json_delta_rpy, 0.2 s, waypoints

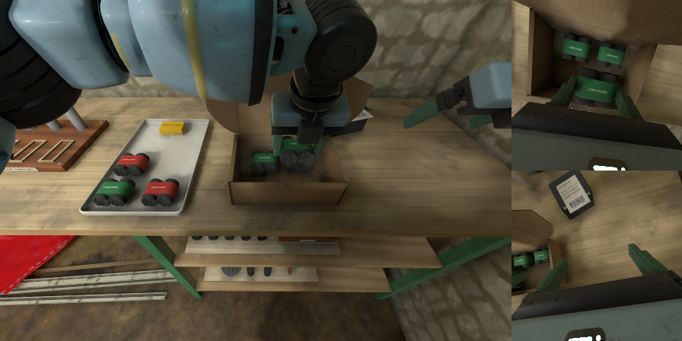R 547 -314 1005, 57 3 -82, 5 -100 0, 110. L 534 -62 940, 26 1 -96, 4 -100 0, 68. Base. Head 3 46. Camera 228 4 1195, 69 4 -72, 5 -100 0

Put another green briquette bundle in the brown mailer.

{"right": {"position": {"x": -0.4, "y": 0.4, "z": -0.3}}, "left": {"position": {"x": 1.3, "y": -26.9, "z": -1.0}, "rotation": {"roll": -0.2, "pitch": -0.3, "yaw": -0.2}, "grip": 0.59}, "head": {"pan": 0.1, "tilt": 0.1}}
